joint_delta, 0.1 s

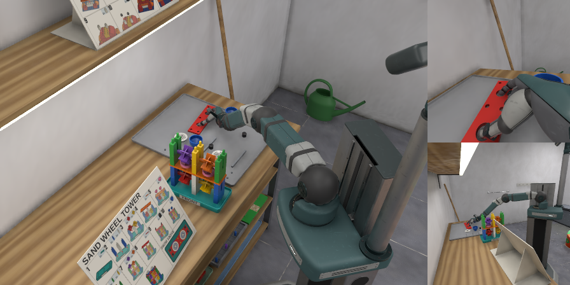R joints 82 87 47 -13 63, 213 -808 18, 61 -47 -64, -60 -80 1, 55, tips 16 -1 124, 15 95 125, 6 44 74. Torso joints 674. Base. Camera 594 813 1332, -19 -73 -66, -97 23 3

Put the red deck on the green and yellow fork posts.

R501503497500499495t499505500i500495500m500500500 B500500500
